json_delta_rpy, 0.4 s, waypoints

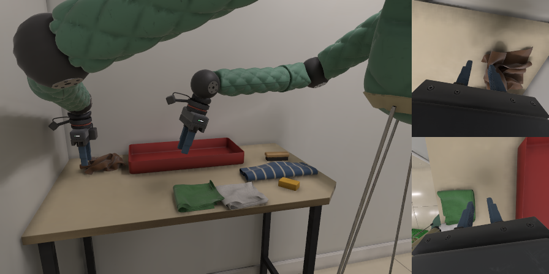R 648 194 133, 16 30 -94, 95 -31 6, 30. L 939 403 61, 4 -3 -100, 84 -54 5, 37. Base. Camera -55 697 417, 73 -62 -28, -65 -76 0

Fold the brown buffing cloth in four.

{"right": {"position": {"x": -0.7, "y": 0.1, "z": 0.5}}, "left": {"position": {"x": 0.5, "y": 0.7, "z": -1.1}, "rotation": {"roll": 0.0, "pitch": -0.2, "yaw": -1.8}}, "base": {"forward": -0.2, "left": 0.0, "turn_left": 0.0}}
